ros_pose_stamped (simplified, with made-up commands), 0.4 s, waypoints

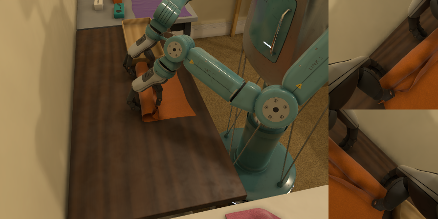R 522 -91 34, -5 0 -100, 100 -1 -5, 52, tips 16 13 124, 21 80 125, 4 80 125. L 523 81 33, -6 0 -100, -100 1 6, 52, tips 15 -14 125, 21 -81 125, 4 -80 125. Base. Camera 577 680 608, -13 -69 -71, -98 18 0
right_pose: {position: {x: 0.5217, y: -0.0906, z: 0.0337}, orientation: {x: -0.710, y: -0.704, z: 0.017, w: 0.018}}
right_gripper: {position: 0.0520}
right_thumb: {thumb_x: 0.0159, thumb_y: 0.0131, thumb_z: 0.1243}
right_index: {index_x: 0.0212, index_y: 0.0802, index_z: 0.1252}
right_middle: {middle_x: 0.0037, middle_y: 0.0799, middle_z: 0.1254}
left_pose: {position: {x: 0.5233, y: 0.0812, z: 0.0331}, orientation: {x: 0.702, y: -0.712, z: -0.021, w: 0.018}}
left_gripper: {position: 0.0519}
left_thumb: {thumb_x: 0.0154, thumb_y: -0.0135, thumb_z: 0.1247}
left_index: {index_x: 0.0212, index_y: -0.0805, index_z: 0.1252}
left_middle: {middle_x: 0.0043, middle_y: -0.0802, middle_z: 0.1253}
base: {forward: 0.0000, left: 0.0000, turn_left: 0.000}

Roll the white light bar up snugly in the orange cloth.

right_pose: {position: {x: 0.5386, y: -0.0909, z: 0.0507}, orientation: {x: -0.710, y: -0.704, z: 0.017, w: 0.018}}
right_gripper: {position: 0.0521}
right_thumb: {thumb_x: 0.0150, thumb_y: 0.0131, thumb_z: 0.1239}
right_index: {index_x: 0.0216, index_y: 0.0803, index_z: 0.1254}
right_middle: {middle_x: 0.0037, middle_y: 0.0795, middle_z: 0.1254}
left_pose: {position: {x: 0.5397, y: 0.0810, z: 0.0511}, orientation: {x: 0.703, y: -0.711, z: -0.022, w: 0.017}}
left_gripper: {position: 0.0521}
left_thumb: {thumb_x: 0.0155, thumb_y: -0.0141, thumb_z: 0.1250}
left_index: {index_x: 0.0219, index_y: -0.0803, index_z: 0.1253}
left_middle: {middle_x: 0.0043, middle_y: -0.0802, middle_z: 0.1250}
base: {forward: 0.0001, left: 0.0000, turn_left: 0.000}
